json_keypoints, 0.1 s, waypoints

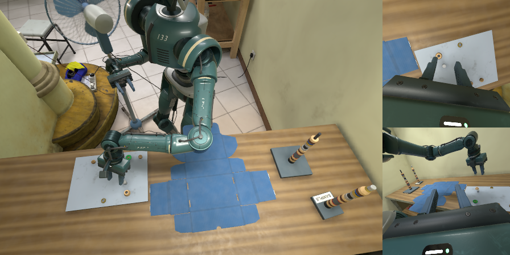R 302 -14 244, 12 99 0, 99 -12 1, 42. L 559 297 158, 33 15 -93, 50 -86 4, 42. Base. Camera 501 693 967, -35 -41 -84, -77 63 1
{"right": {"points": [287.4, -133.4, 243.1, 270.6, -10.6, 243.4, 332.5, -17.9, 243.8]}, "left": {"points": [519.8, 279.1, 269.3, 575.1, 270.6, 158.7, 543.9, 324.3, 156.4]}, "base": [0.0, 0.0, 0.000]}

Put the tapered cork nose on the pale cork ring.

{"right": {"points": [285.9, -133.3, 243.2, 269.9, -10.4, 243.9, 331.7, -18.1, 244.3]}, "left": {"points": [540.3, 298.9, 227.3, 579.2, 285.3, 110.4, 540.9, 334.3, 108.5]}, "base": [0.3, -0.3, -0.001]}
